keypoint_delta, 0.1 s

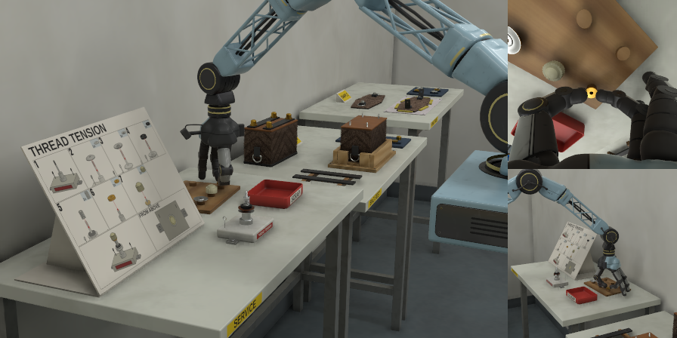R -86 550 1867, 1 100 1, -26 -1 96, 13, tips 0 -20 158, 30 95 176, 0 16 160, -30 95 176. Camera 578, 0 27 96, 100 0 0

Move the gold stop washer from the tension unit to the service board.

R500504500497500512503500488t500506497i500500500m500491495r500500500
